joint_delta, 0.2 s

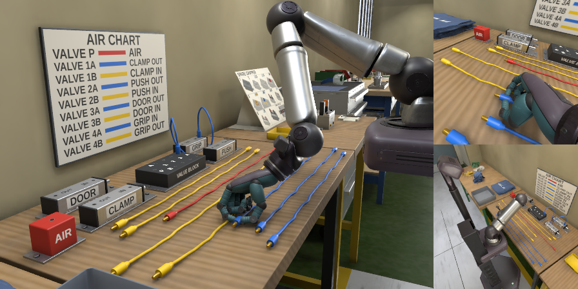R joints -7 64 47 124 30 -55 -12, 367 359 -1, -2 48 -88, 100 8 2, 1, tips 18 35 106, 19 58 108, 7 44 67, -10 40 60, -21 39 54. Torso joints 719. Base. Camera 47 1049 366, 46 -86 -24, -89 -47 -2

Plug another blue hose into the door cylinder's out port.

R506444519503554534470499t502516491i503483490m500500497r500500499l500500498 B500500500
